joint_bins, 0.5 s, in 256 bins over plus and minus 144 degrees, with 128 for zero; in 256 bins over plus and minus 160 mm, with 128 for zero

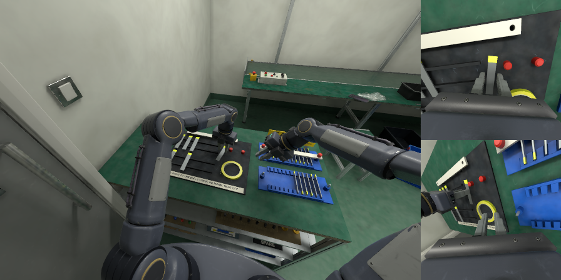R joints 20 36 36 89 -10 54 29, 522 -88 117, 7 55 -83, -23 -80 -55, 15. L joints -9 57 13 61 -33 72 15, 601 86 35, 0 2 -100, -25 -97 -2, 27. Torso joints 498. Base. Camera 53 19 635, 69 17 -70, 24 -97 0

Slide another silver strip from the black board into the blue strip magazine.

128 128 128 128 128 128 128 34 129 128 128 129 128 126 128 0 128 128 128 128
